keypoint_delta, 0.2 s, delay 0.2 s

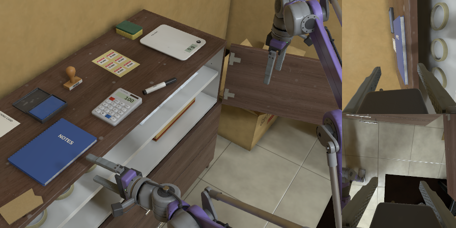R 347 764 1020, 0 100 0, 57 0 82, 80. L -181 841 680, -81 18 56, 15 98 -10, 70. Camera 1681, 2 68 73, 100 -3 0

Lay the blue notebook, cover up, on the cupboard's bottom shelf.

R501533498 L501533499499500501499500501
